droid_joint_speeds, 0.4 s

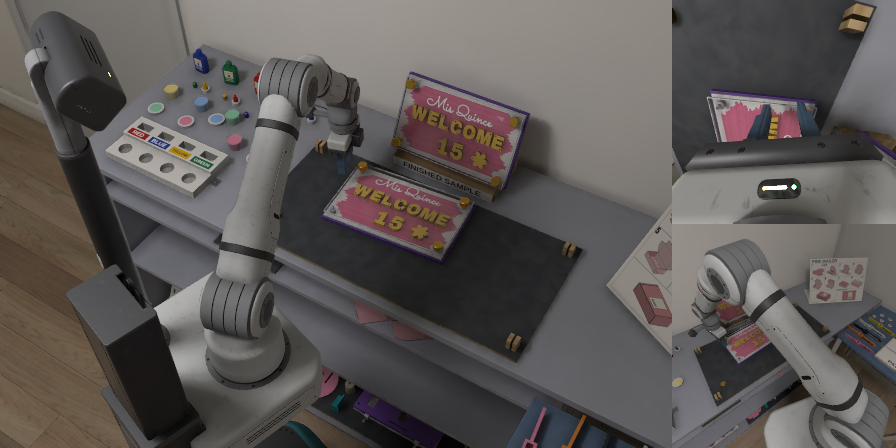R joints -33 49 87 0 45 90, 577 330 78, 0 0 -100, 84 54 0, 36. Torso joints 533. Base. Camera -318 -828 1487, 40 54 -74, 77 -63 -5

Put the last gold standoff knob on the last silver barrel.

[-0.16, -0.21, 0.41, 0.01, -0.20, -1.79, 0.67, 0.000, 0.000, 0.000, 0.000]
